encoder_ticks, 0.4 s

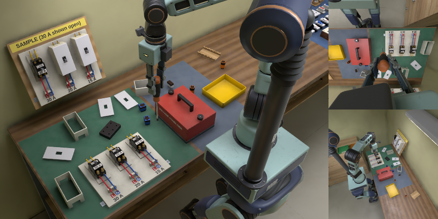R joints 57 21 107 115 -21 73 -137, 316 201 1128, 0 0 -100, -25 97 0, 32. Torso joints 365. Base. Camera -398 735 1920, 55 -44 -71, -62 -79 1
2697,2287,3267,3351,1811,2881,488,32,365,0,0,2048

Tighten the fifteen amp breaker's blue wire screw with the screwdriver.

2697,2287,3268,3350,1811,2882,488,0,365,2,54,2049
